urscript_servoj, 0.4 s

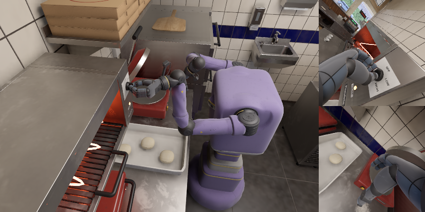R joints 107 0 -64 95 65 -115 84, 436 51 356, 0 0 -100, 100 0 0, 83, tips 17 -11 104, 26 92 107, 7 92 107. L joints 85 11 -9 93 -26 -94 109, 609 370 590, 100 1 0, 1 -99 13, 6, tips 16 -31 105, 26 -52 106, 7 -52 106. Torso joints 362. Camera 396 964 1072, 12 -71 -69, -99 -17 0
servoj([1.8676, -0.0019, -1.1240, 1.6598, 1.1269, -2.0141, 1.4592]) # right
rq_move(0) # right
set_thumb([0.017, -0.011, 0.104]) # right
set_index([0.026, 0.092, 0.107]) # right
set_middle([0.007, 0.092, 0.107]) # right
servoj([1.4912, 0.1946, -0.1640, 1.6310, -0.4625, -1.6428, 1.8995]) # left
rq_move(238) # left
set_thumb([0.016, -0.031, 0.105]) # left
set_index([0.026, -0.052, 0.106]) # left
set_middle([0.007, -0.052, 0.106]) # left
set_torso([0.362])

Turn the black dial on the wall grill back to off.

servoj([1.8694, -0.0034, -1.1234, 1.6579, 1.1275, -2.0148, 1.4588]) # right
servoj([1.4947, 0.2113, -0.1702, 1.6560, -0.4408, -1.6763, 1.8967]) # left
rq_move(150) # left
set_thumb([0.016, -0.011, 0.105]) # left
set_index([0.026, -0.068, 0.107]) # left
set_middle([0.007, -0.070, 0.107]) # left
